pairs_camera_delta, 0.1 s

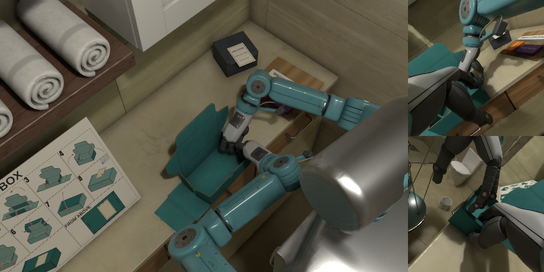R 92 34 1307, 1 55 83, -69 61 -39, 3, tips 15 39 122, 21 57 124, 4 58 124. L 147 71 1229, 6 33 94, 69 67 -28, 76, tips 15 -1 124, 21 -92 126, 5 -92 125. Base. Camera 2010, -4 -53 -84

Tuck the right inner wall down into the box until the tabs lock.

R: position x=+0 y=+5 z=+8 rotation rx=-0.1 ry=+0.3 rz=-0.3 grip=-3 thumb thumb_x=+5 thumb_y=+31 thumb_z=-17 index index_x=-2 index_y=-21 index_z=-10 middle middle_x=+0 middle_y=-11 middle_z=-4 | L: position x=-3 y=+6 z=+8 rotation rx=-0.1 ry=+0.0 rz=-0.1 grip=-1 thumb thumb_x=+0 thumb_y=+0 thumb_z=+0 index index_x=+0 index_y=+0 index_z=+0 middle middle_x=+0 middle_y=+0 middle_z=+0 | base forward=+0 left=+0 turn_left=+0.0
